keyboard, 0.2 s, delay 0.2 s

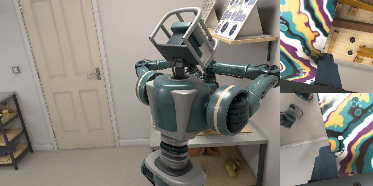R 338 494 1144, 0 100 0, 6 0 100, 0. L 353 493 1400, 35 94 -1, 6 -1 100, 0. Base. Camera 770, -3 33 94, 99 11 0

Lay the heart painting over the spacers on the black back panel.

R> a4 r12 s7 L> a4 r11 s6
